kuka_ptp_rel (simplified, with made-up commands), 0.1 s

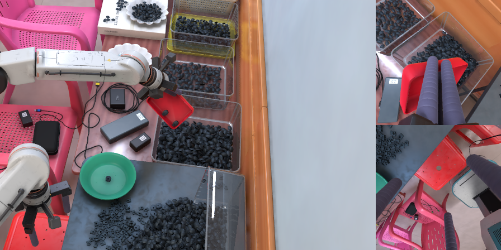R joints 121 16 85 77 75 125 -162, 592 10 173, 0 0 -100, 0 -100 0, 116. L joints 126 17 -1 41 -14 -50 -111, 903 535 142, 59 37 -72, 75 -56 34, 9. Torso joints 389. Camera 871 -554 1327, 5 63 -78, 99 6 12

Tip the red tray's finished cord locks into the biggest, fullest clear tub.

L: PTP_REL {A1 0.36, A2 0.11, A3 -1.09, A4 1.90, A5 -2.82, A6 4.82, A7 -2.80}
L: GRIP(6.9)
